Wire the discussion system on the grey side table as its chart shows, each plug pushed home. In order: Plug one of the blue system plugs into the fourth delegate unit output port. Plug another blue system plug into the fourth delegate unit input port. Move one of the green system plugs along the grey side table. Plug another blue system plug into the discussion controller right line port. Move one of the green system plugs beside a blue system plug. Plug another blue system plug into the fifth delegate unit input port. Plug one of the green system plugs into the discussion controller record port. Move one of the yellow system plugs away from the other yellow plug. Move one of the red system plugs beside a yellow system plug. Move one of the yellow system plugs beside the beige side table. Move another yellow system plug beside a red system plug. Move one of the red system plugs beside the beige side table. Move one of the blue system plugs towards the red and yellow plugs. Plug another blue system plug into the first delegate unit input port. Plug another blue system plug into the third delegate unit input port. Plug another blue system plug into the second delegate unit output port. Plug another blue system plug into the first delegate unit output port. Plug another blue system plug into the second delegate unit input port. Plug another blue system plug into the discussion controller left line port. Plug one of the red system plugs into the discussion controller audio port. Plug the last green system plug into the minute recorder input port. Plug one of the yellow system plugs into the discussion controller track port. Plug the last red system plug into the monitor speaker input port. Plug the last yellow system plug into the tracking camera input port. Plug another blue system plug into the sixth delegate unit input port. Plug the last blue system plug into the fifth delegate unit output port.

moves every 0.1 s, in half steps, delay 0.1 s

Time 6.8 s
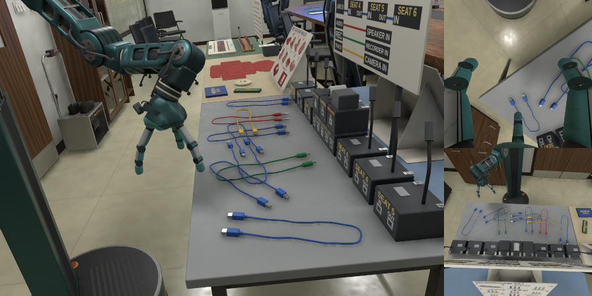C525 R462590437500600500591500541148t500416653i573542653m427542653e422526477

hold
R500494500
R500480500e500482500
R500464500e500464500
R500454500e500458500
R498452501e498462501
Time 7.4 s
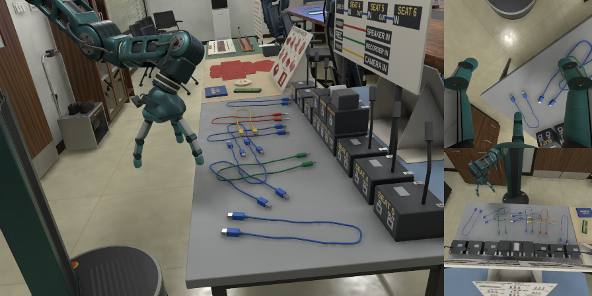C525 R462584436500600500591500541148t500416653i573542653m427542653e422522477

R498458501e498462501
R500468500e500458500
Re502470499
hold
hold
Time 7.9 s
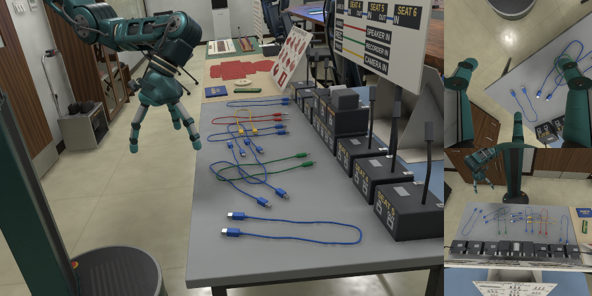C525 R462576436500600500591500541148t500416653i573542653m427542653e422512477

hold
hold
hold
B505500495
B513500487
B524499476
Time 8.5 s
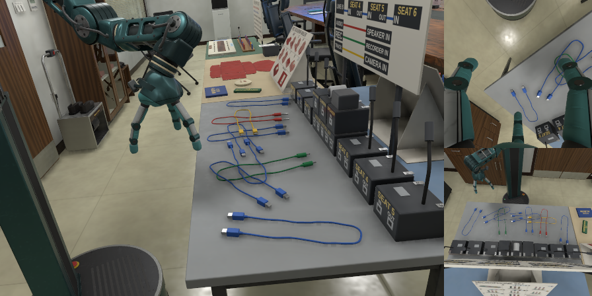C525 R462576436500600500592500540148t500416653i573542653m427542653e422512477

R505502502 B534499466
B542498458
B550498450
R502500499 B556497444
B562497438
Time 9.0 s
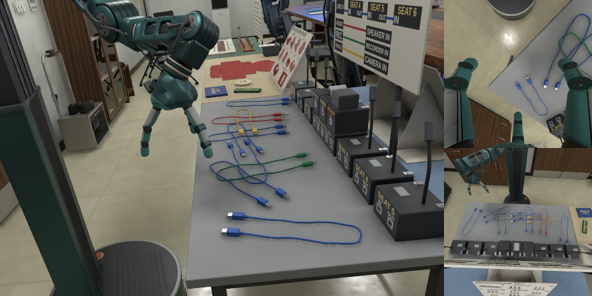C525 R472576427500600500597500525148t500416653i573542653m427542653e436512473

B565496435
R504502498 B566496434
R501502497 B567496433
B565496435
B562496437
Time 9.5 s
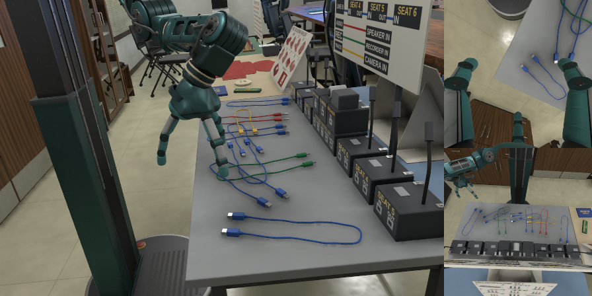C525 R484576408500600500600500500148t500416653i573542653m427542653e461512462

B557497444
B552497450
B543498457
R498498501 B534498466
B526499475
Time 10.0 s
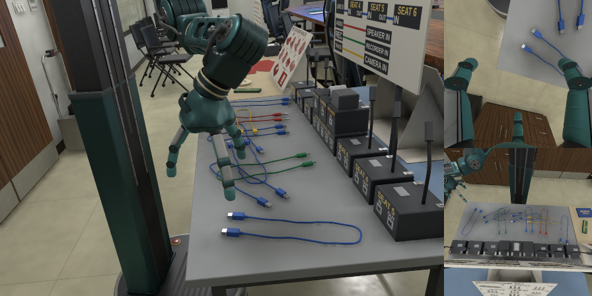C525 R490577391500600500598500480148t500416653i573542653m427542653e479512449

R496498502 B516499486
R499498503
hold
hold
hold
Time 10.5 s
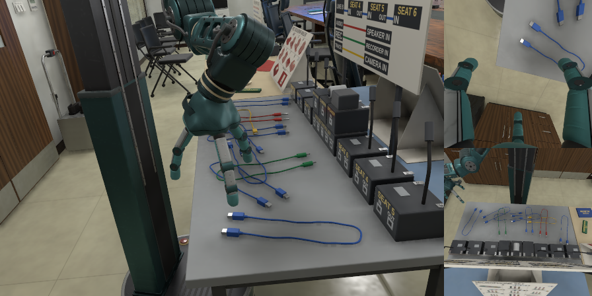C525 R491576389500600500597500477148t500416653i573542653m427542653e483512445

hold
hold
hold
hold
R499500503 B500500500
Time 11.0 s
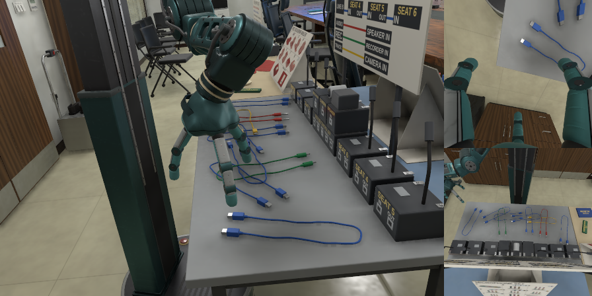C525 R491576388500600500597500477148t500416653i573542653m427542653e483512445

R503508505504496498500t500506500i495497500m505497500
R508516511508492498500t500512500i490494500m510494500
R511522517510490497500t500511500i490494500m510494500
R514526522512490498500t500509500i491495500m509495500
R515530533516488496500t500506500i491495500m509495500
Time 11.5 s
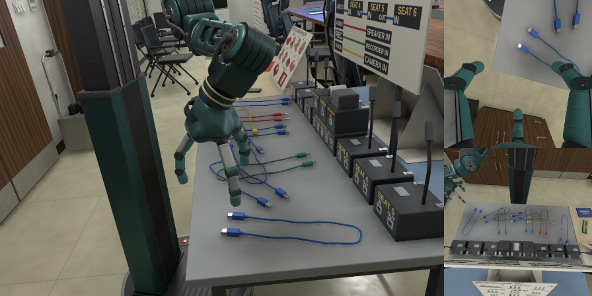C525 R493580391502600506598500482127t500428653i562536653m438536653e484511445

R517530541518486495500t500505500i491495500m509495500
R518530547518486495500t500505500i491495500m509495500
R520528551518486495500t500507500i491495500m509495500
R521528557520484494500t500508500i490494500m510494500
R519526558520484494500t500508500i490494500m510494500
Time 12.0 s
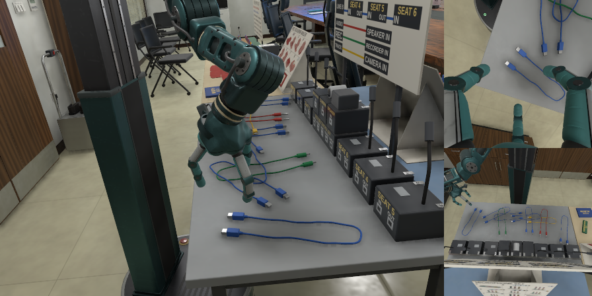C525 R498588404504597523600497496100t500438653i549528653m451528653e486512446

R520524560521486496500t500508500i490494500m510494500
R520524564521486496500t500508500i490494500m510494500
R518522565520486494500t500508500i489494500m511494500
R518522565520484494500t500510500i489494500m511494500
R519520567520484494500t500512500i489494500m511494500
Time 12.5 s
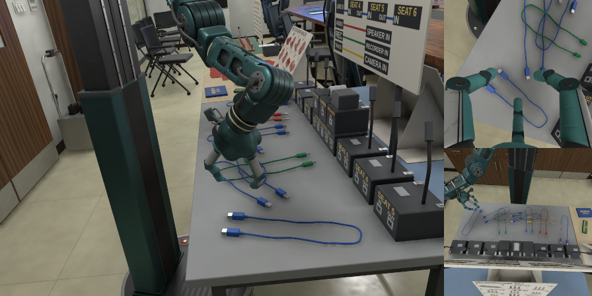C525 R503595422503591542599493509067t500451653i533519653m467519653e488516452

R519520567520486494500t500512500i489493500m511493500
R517520568520486494500t500513499i495497499m505497499
R516518566520486494500t500513499i495497499m505497499
R515518569520486494500i499499500m501499500
R517516568518486495500t500505498i489494496m511494496
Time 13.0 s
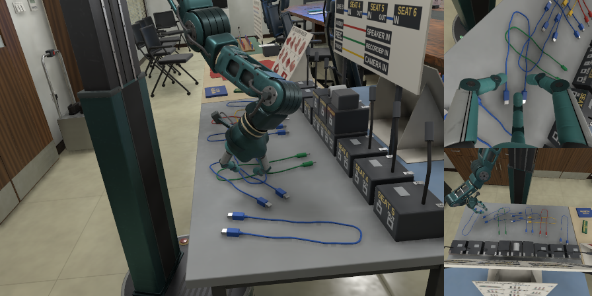C525 R508600441500581558597485521036t500471652i522512652m478512652e490521459

R515516569518486495500t500501500i499499500m501499500
R514514570517486493500i499499499m501499499
R515514571517486493500t500511496i489494494m511494494
R514514570517488493500t500500501i502501501m498501501
R512512570515488494500t500500501i500500501m500500501
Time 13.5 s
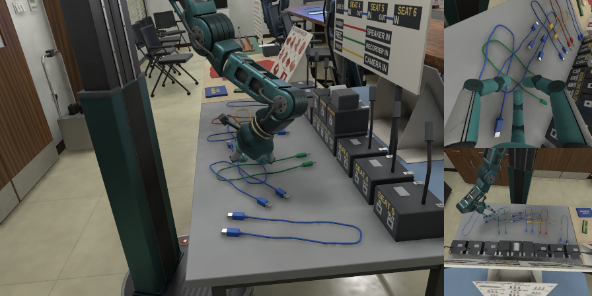C525 R512604461495571570592476531017t500479650i513507649m487507649e492524467

R510510571515488494500t500506498i493496497m507496497
R510510571515488494500t500500501i505503502m495503502
R507510571513488495500
R504512572512490496500t500496502
R504512572511490494500
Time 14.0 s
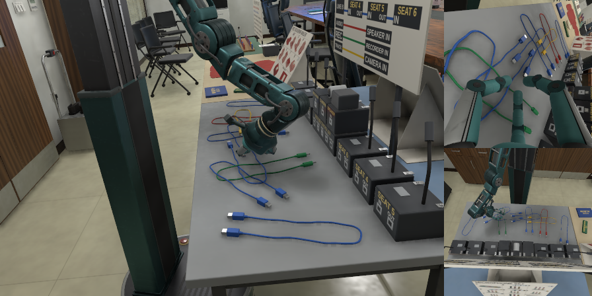C525 R514607481489561578587467538027t500477652i518511652m482511652e493528476

R501512572511490494500
R499512571509492495500
R495514568507492496500
R492514563504494495500
R492514554503496496500
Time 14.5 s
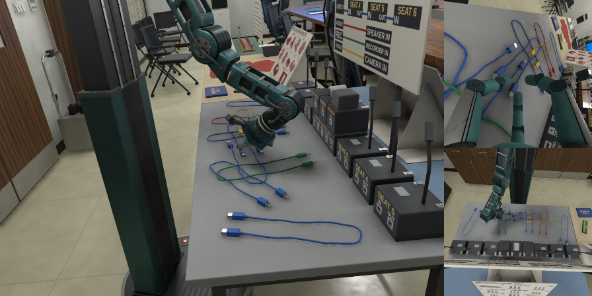C525 R514610501484555582582461542030t500477652i520512653m480512653e490533486

R493512547503496496500
R494510537
R495508530502498499500
R498504517
hold
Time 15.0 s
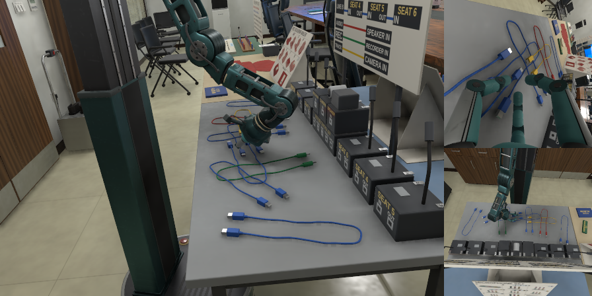C525 R512613512483554582579458544030t500477652i520512653m480512653e486536493

hold
hold
R498502513t500502500i497498499m503498499
R497504529t500509497i488493495m512493495
R497506538t500502500i497498499m503498499
R497510538t500508497i490494495m510494495
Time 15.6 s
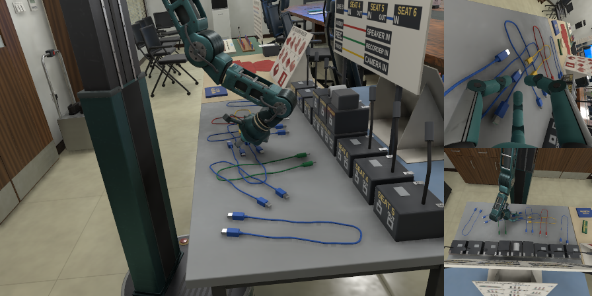C525 R511614515483554582579458544022t500480652i517510651m483510651e485536495

R497516533499502498500t500497502i505503503m495503503
R498518526
R498520517
R499520512
R498516505
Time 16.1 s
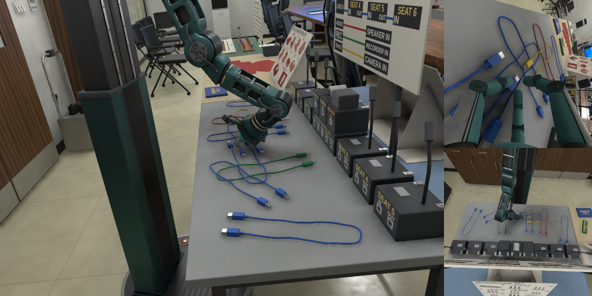C525 R511618523484555582579458544023t500480653i517510652m483510652e485537497

R501512502t500503500i497498500m503498500
R503508501t500506500i495497500m505497500
R501506502
R498506501t500502499i498499499m501500500
Rt500513494i485492492m514492492
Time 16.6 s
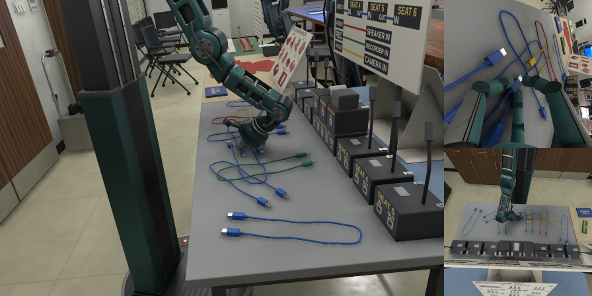C525 R511621524484555582579457543016t500483653i514508653m486508652e489535496

Rt500523487i474485482m526485482
Rt500528483i471483477m532482475
Ri483490485m531482476
Rt500526485i484491487m530483478
Rt500525485i485492488m529483479
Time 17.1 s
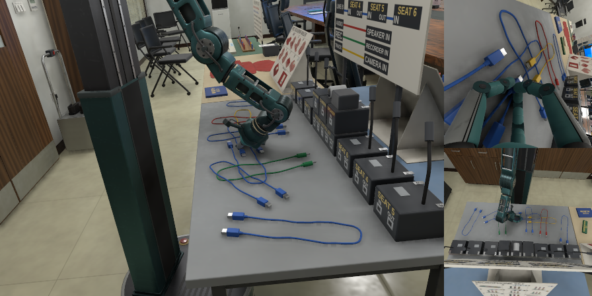C525 R511621524484554582579457543004t500485652i500500645m487507651e489535496

Rt500524486i486492489m528484480
R498502501i487492490
R503488496t500523487m527484481
R509472491500504500500i488493490
R522462473503514501500t500520489i491495493m524486484
R535458455505522502500t500517491i495497496m520488487
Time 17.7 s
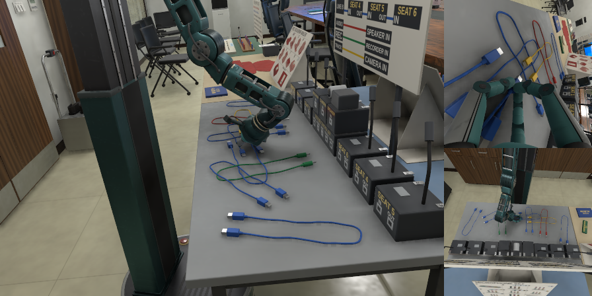C525 R513617522486555583581458541003t500485652i500500645m487508652e486536497

R548460437507530501500t500516492i496498497m519489489
R553464429507534501500m518489489
R550472427504536500500t500516492
R544478429504536498500i496498498
R538480430502538499500
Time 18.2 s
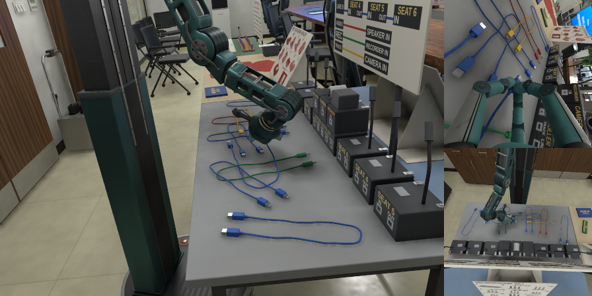C525 R527607504512550586589456513004t500484653i500500645m487508652e488534487

R535482430502538499500
R534482431500538500500
R534482431500536500500t500515493i497498498m517490490
R531482434500536500500
R530482432500538500500
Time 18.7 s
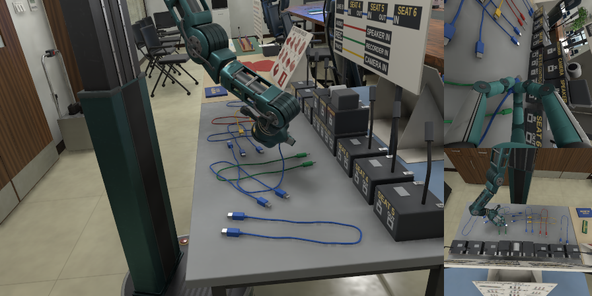C525 R537602485542549576588456481004t500484653i500500645m487508652e488531477

R528482433500538500500t500514493i498499499
R528480433500538500500m516491491
R530480432500538500500i500500501
R531480430502538499500
R531482430502538499500
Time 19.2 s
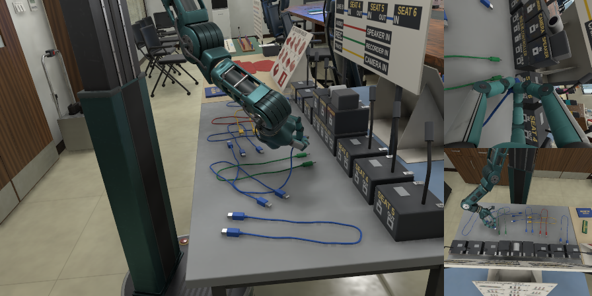C525 R546597465566549557575456450005t500484653i499499645m487508652e486529470

R530482432500538500500
R530480432499538498500
R528480433501538497500t500513493m515491491
R529480431502538499500
R528480433500536500500m515491491
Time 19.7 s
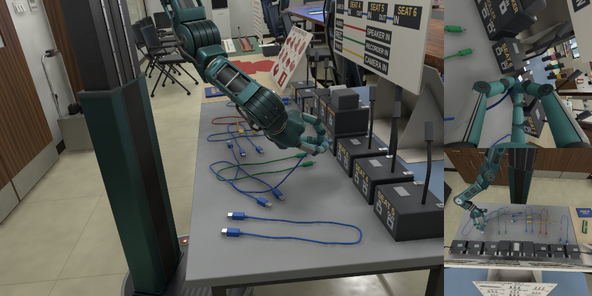C525 R555591446582548530552456427004t500485653i499500645m487508652e484527466

R528482436499534498500
R525484444501532497500t500515493i499499498m517490490
R519486454502526499500i498499498m517489490
R514490466500520500500t500515492m518489489
R509494482t500516492m518488489
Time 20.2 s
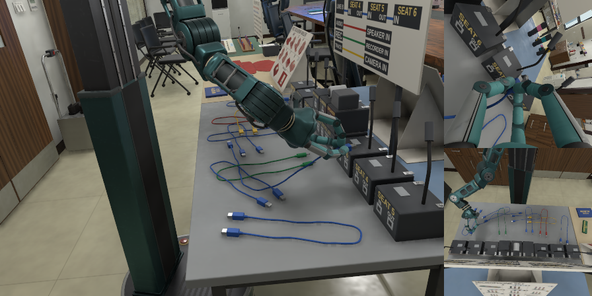C525 R562587430588548506529457415005t500485653i499499645m487508652e484526463

Rm518488489
Ri497499498m519488488
Rm519488488
R500500500m518488489
hold
R500504500
R500514500i498499499m518488489e498516501
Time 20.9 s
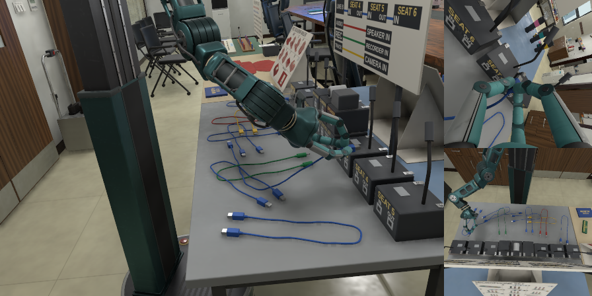C525 R563587428588547503527456414005t500485653i499499645m487508652e485526463

R500528500m518488489e497532504
R500540500m518488489e498542501
R500550500m518488489e503540496
R500552500m518488489e503540496
R500548500m518488489e501540497
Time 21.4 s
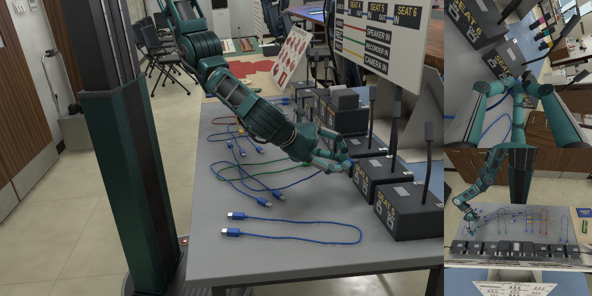C525 R562597428588547503527456414005t500485653i499499645m487508652e485533462

R500542500m518488488e500542500
R500542500m518488488e500542500
R500542500i499500499m518488488e498542501
R500542500m518487488e498544501
R500542500m518487488e498544501
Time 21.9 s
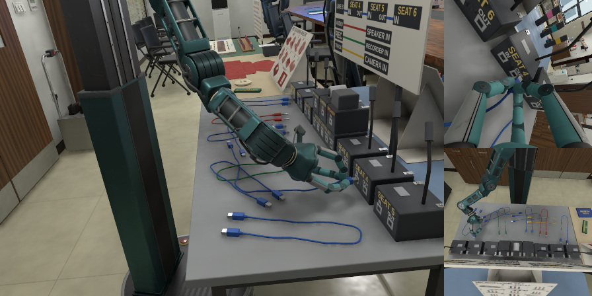C525 R563609428588547503527456414005t500485653i499499645m487508652e485545462

R500538500t499517491i498499499m518487488e497546504
R500526500m519487488e496546509
Rm519487488
R500502500m519487488
Rm519487488
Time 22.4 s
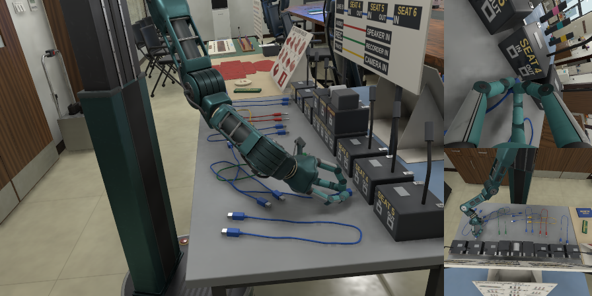C525 R563616428588547503527456414005t500485653i499499645m487508652e484556463

Rm518487488
R500500500m518487488
R503500501t499517491i499500499m518487488
R512496501499500507500t499517491m518487488
R522490500498500513500t499517491m518487488
R521492501498500510500t499517491i498499500m519486488
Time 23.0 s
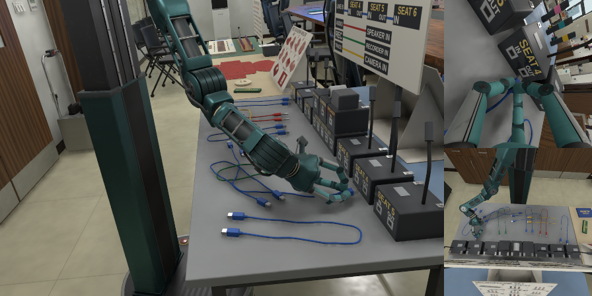C525 R564615428586550503528457414004t500485653i499499644m487508652e485555463

R514498502t499518490i498499499m519486487
R509500500t499518490m519486487
R509500500t499517491m519486487
R507500501t499517491i498500499m519486487
R507500501m519486487
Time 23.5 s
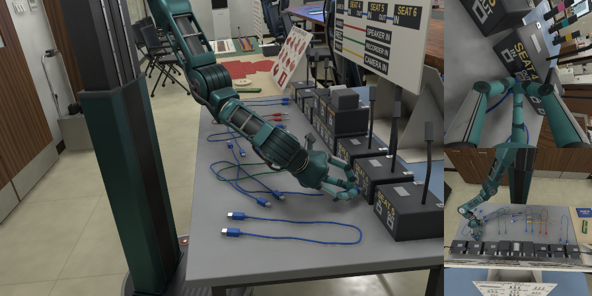C525 R568615428585553503529457414005t500485653i499499645m487508652e488553462

R510500502t499517491m519486488
R512500501t499517491i499500500m519486488
R513500500t499517491i499500500m519486487
R516500501t499517491i499500500m519485487
R518500500t499517491m519485488
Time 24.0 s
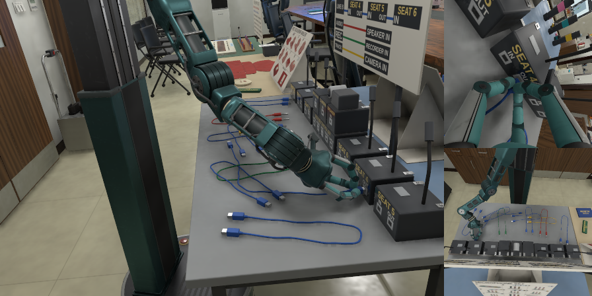C525 R570615428585553503529458414004t500485653i499499645m487508652e490552461

R521500501t499517490m519485487
R521500501497500504500t499518490i498500499m519485487
R522498500498500505500t499518490i497499498m520485486
R521500501498500496500t499520489i494497497m523483484
R516504501500500487500t499521488i493497495m524482482
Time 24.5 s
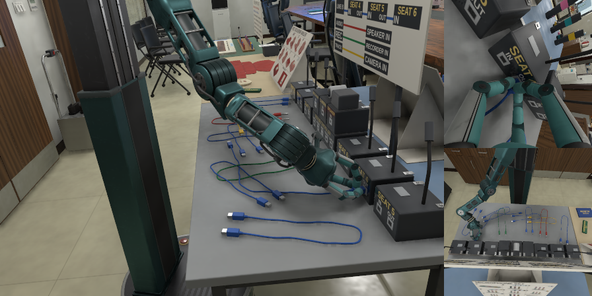C525 R571615428583556503531458414004t500485652i499500645m487508652e492550460

Rt499522488i493497495m524482482
R514500502498500501500t499522488i493497495m524482482
R507498501498500505500t499522488i493497495m524482482
R501500502t499521488i493497495m524482482
R498500501t499521488i493497495m524482482
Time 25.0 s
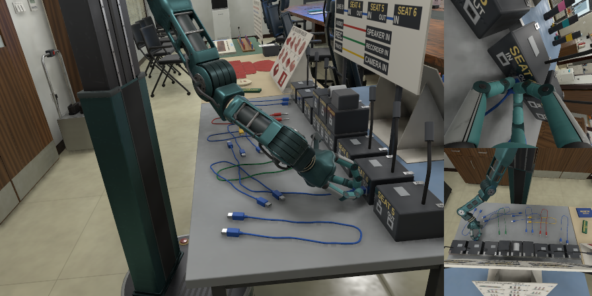C525 R571615428584554502530457415004t500485652i499499645m487508652e492551460

Rt499521488i493497496m523482483
Rt499521488i493497496m523482483
Rt499521488i493497495m523482482
R501500502t499517491i495498497m519485487
Rt500507497i498499499m508494496
Rt500499500i501500500m499500500
Rt500499500i501501500
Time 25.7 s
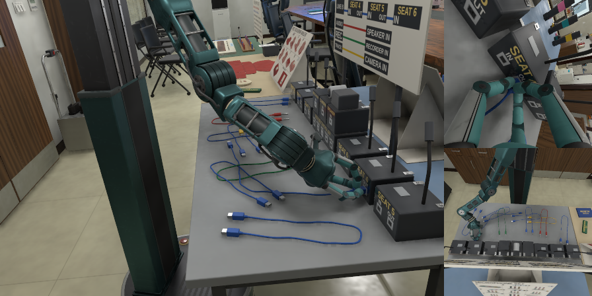C525 R571615428585553502529457415006t500484653i499499645m486508652e491551461

Rt500499499i502501500m499501499
Rt500498500i503502501m499501500
Rt500497500i504502501m498501500
Rt500497500m498501500
Rt500499500
Ri505503502
Ri509505504
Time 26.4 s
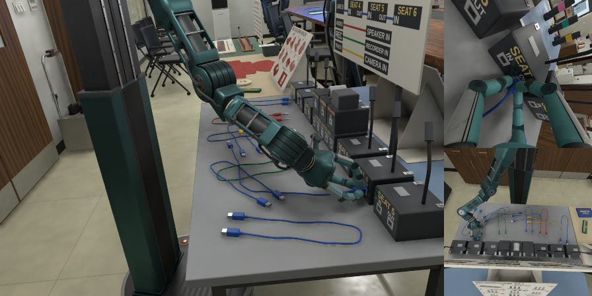C525 R571615428585553502529457415013t500480652i503502646m483510652e491551461

Ri511506505
Ri509505504
Ri506504503
hold
R500498500t500497500i505503501m498501500
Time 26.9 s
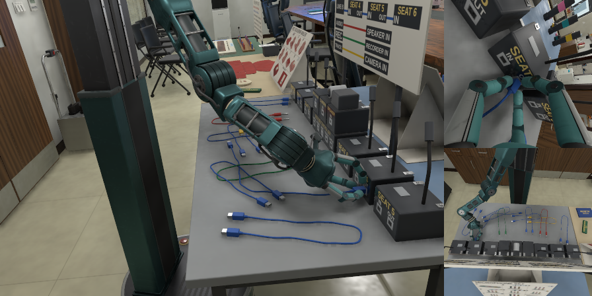C525 R571615428585553502529457415021t500480652i515508651m482510652e491551461

R491486500i507504502
R479472499i508504502
R465462502502502499500i504502501
R451456505502506499500i501500500
R434464516500516500500i499499499
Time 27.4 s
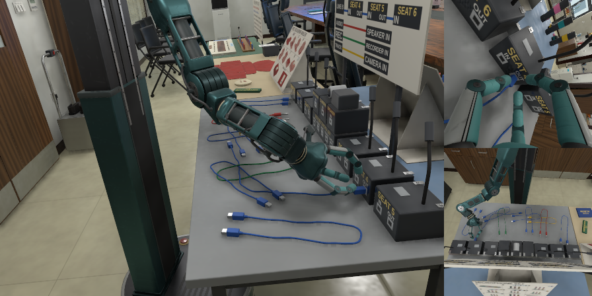C525 R565609428585553502528457414030t500477652i522512653m481511652e486556465

R418478529500528500500m499500500
R415492540501534497500i499499500
R417502543501534497500
R420510542502536499500
R423512538502536499500
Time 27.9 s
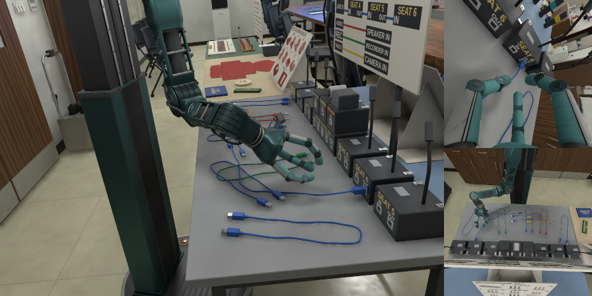C525 R543605437582553479504458410030t500477652i520512652m480512652e468569488

R426516539500536500500
R426518539500536500500
R432520538500532500500
R439522534501528502500
R450522526501524502500
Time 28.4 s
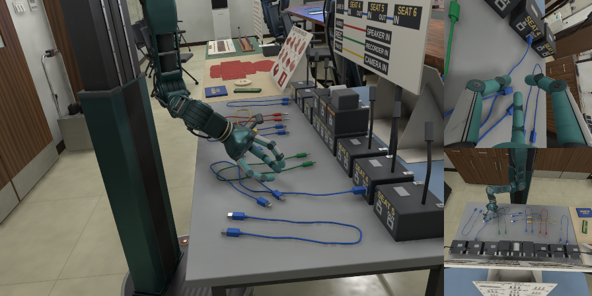C525 R523609446571554454475458413030t500477652i520512653m480512652e454570516

R465518518500520500500
R480510510
hold
hold
R500500500501500502500
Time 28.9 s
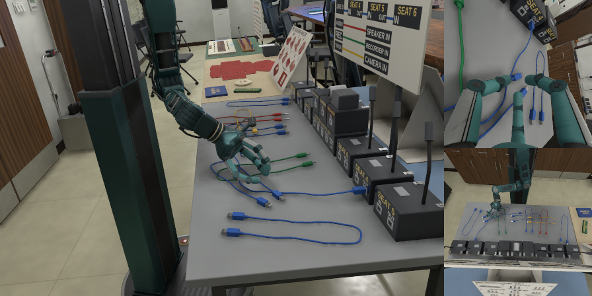C525 R516612449565554447465458416030t500477652i520512653m480512652e450568527

hold
hold
R506502495500506500500
R511502487500514500500
R517502485500518500500
